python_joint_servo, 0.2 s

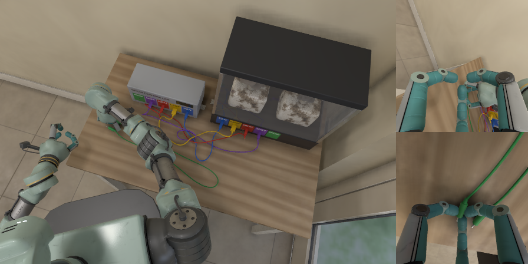R joints 50 -3 -46 53 70 -115 -62, 571 -20 0, 0 0 -100, -73 68 -1, 10, tips 0 -15 132, 10 7 131, -10 7 131. L joints 12 29 -37 128 16 -81 -115, 515 149 131, 87 -14 -47, 46 -7 88, 19, tips 0 18 133, 15 -9 133, -15 -9 133. Torso joints 434. Base. Camera 33 -214 1101, 35 -12 -93, -24 -97 4
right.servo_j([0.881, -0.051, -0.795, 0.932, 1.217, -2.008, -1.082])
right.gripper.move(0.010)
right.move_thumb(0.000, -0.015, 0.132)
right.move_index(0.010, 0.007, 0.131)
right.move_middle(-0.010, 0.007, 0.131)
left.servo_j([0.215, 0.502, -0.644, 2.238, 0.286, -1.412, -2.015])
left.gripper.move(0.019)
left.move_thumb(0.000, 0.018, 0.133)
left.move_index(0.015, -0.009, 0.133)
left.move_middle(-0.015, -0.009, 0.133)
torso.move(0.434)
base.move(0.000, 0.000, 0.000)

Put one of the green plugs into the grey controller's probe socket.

right.servo_j([0.881, -0.049, -0.793, 0.940, 1.222, -2.018, -1.074])
right.gripper.move(0.000)
right.move_thumb(0.000, -0.010, 0.129)
right.move_index(0.005, 0.001, 0.127)
right.move_middle(-0.007, 0.002, 0.128)
left.gripper.move(0.020)
left.move_middle(-0.016, -0.009, 0.133)
